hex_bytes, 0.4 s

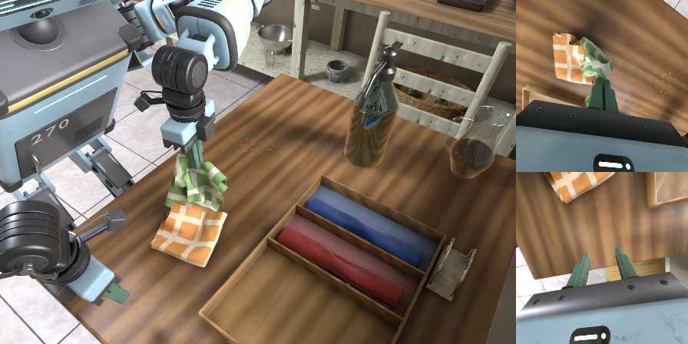R -249 585 315, 15 97 21, 81 0 -59, 45. L -130 535 566, 0 100 1, 42 -1 91, 2. Base. Camera 1446, 0 71 71, 100 0 0

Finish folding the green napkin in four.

80080080080080080096A7F68828C0800800800FFF800800800
